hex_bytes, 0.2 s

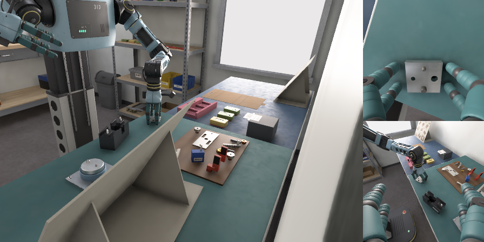R -381 108 732, 71 48 52, 56 6 -82, 112, tips 19 -66 131, 19 66 131, -19 66 131, -19 -66 131. L -105 446 978, 0 100 0, -3 0 -100, 69, tips 19 42 131, 19 -44 131, -19 -43 131, -19 43 131. Base. Camera 460, 2 42 91, 100 -4 0

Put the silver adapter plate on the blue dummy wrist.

8008008008008008000008008008008008008008008008008008008007F880480A8008008008D880083280280080080080080C801800800800800800800
